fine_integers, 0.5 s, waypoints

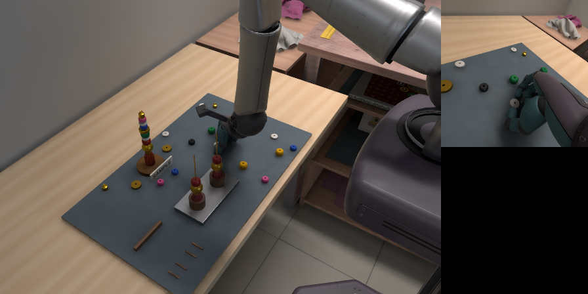R 558 -57 770, 28 19 -94, 55 -83 0, 12, tips 17 27 106, 17 66 108, 6 44 74, -10 40 66, -21 39 59. Base. Camera 60 566 1512, 45 -58 -68, -79 -61 -1
55836,-5684,77022,-28720,-8684,-4936,1246,1749,2736,10641,1748,6603,10763,619,4362,7407,-1007,4034,6584,-2126,3863,5945,0,0,0

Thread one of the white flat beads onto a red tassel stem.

55835,-5745,76572,-28725,-8698,-4941,545,1773,3045,10662,1880,5827,10775,618,4377,7419,-946,4030,6602,-2103,3856,5942,-2,19,0
